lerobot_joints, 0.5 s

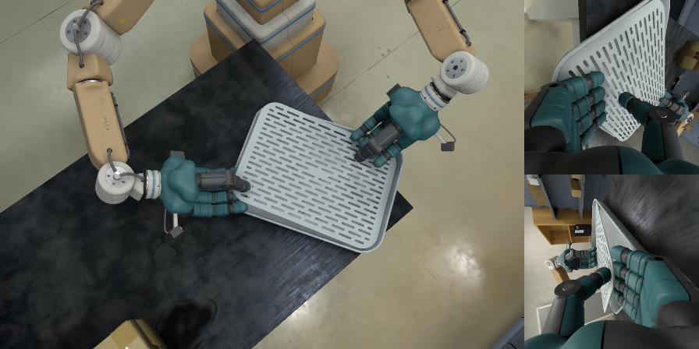R joints 10 75 65 -39 76 -88, 544 -528 832, 52 76 -40, -22 -33 -92, 0, tips 0 -13 178, 43 9 183, 14 9 183, -14 9 183, -43 9 183. L joints 82 -7 30 51 -85 125, 661 -225 814, -10 -67 -73, 14 -74 66, 24, tips 0 27 180, 43 -23 183, 14 -23 183, -14 -23 183, -43 -23 183. Torso joints 319. Camera 785 -659 1778, -23 20 -95, 63 78 1
{"right_j1.pos": 10.2, "right_j2.pos": 75.0, "right_j3.pos": 65.5, "right_j4.pos": -38.7, "right_j5.pos": 76.1, "right_j6.pos": -87.9, "right_grip.pos": 0, "right_thumb_x.pos": 0.0, "right_thumb_y.pos": -13.3, "right_thumb_z.pos": 178.1, "right_index_x.pos": 42.7, "right_index_y.pos": 9.2, "right_index_z.pos": 182.9, "right_middle_x.pos": 14.2, "right_middle_y.pos": 9.3, "right_middle_z.pos": 183.0, "right_ring_x.pos": -14.2, "right_ring_y.pos": 9.2, "right_ring_z.pos": 182.9, "right_little_x.pos": -42.7, "right_little_y.pos": 9.2, "right_little_z.pos": 182.9, "left_j1.pos": 82.3, "left_j2.pos": -6.7, "left_j3.pos": 30.2, "left_j4.pos": 50.7, "left_j5.pos": -84.7, "left_j6.pos": 124.6, "left_grip.pos": 15, "left_thumb_x.pos": 0.0, "left_thumb_y.pos": 26.7, "left_thumb_z.pos": 180.4, "left_index_x.pos": 42.7, "left_index_y.pos": -23.1, "left_index_z.pos": 183.2, "left_middle_x.pos": 14.2, "left_middle_y.pos": -23.1, "left_middle_z.pos": 183.2, "left_ring_x.pos": -14.2, "left_ring_y.pos": -23.1, "left_ring_z.pos": 183.2, "left_little_x.pos": -42.7, "left_little_y.pos": -23.1, "left_little_z.pos": 183.2, "t1.pos": 319.3}

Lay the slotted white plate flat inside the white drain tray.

{"right_j1.pos": 10.1, "right_j2.pos": 75.5, "right_j3.pos": 65.9, "right_j4.pos": -38.4, "right_j5.pos": 75.9, "right_j6.pos": -87.7, "right_grip.pos": 0, "right_thumb_x.pos": 0.0, "right_thumb_y.pos": -14.4, "right_thumb_z.pos": 178.2, "right_index_x.pos": 42.7, "right_index_y.pos": 10.3, "right_index_z.pos": 183.0, "right_middle_x.pos": 14.2, "right_middle_y.pos": 10.4, "right_middle_z.pos": 183.0, "right_ring_x.pos": -14.2, "right_ring_y.pos": 10.3, "right_ring_z.pos": 183.0, "right_little_x.pos": -42.7, "right_little_y.pos": 10.3, "right_little_z.pos": 183.0, "left_j1.pos": 82.3, "left_j2.pos": -6.7, "left_j3.pos": 29.7, "left_j4.pos": 50.9, "left_j5.pos": -84.5, "left_j6.pos": 124.3, "left_grip.pos": 16, "left_thumb_x.pos": 0.0, "left_thumb_y.pos": 26.5, "left_thumb_z.pos": 180.5, "left_index_x.pos": 42.7, "left_index_y.pos": -24.3, "left_index_z.pos": 183.7, "left_middle_x.pos": 14.2, "left_middle_y.pos": -24.3, "left_middle_z.pos": 183.7, "left_ring_x.pos": -14.2, "left_ring_y.pos": -24.3, "left_ring_z.pos": 183.7, "left_little_x.pos": -42.7, "left_little_y.pos": -24.3, "left_little_z.pos": 183.7, "t1.pos": 319.3}
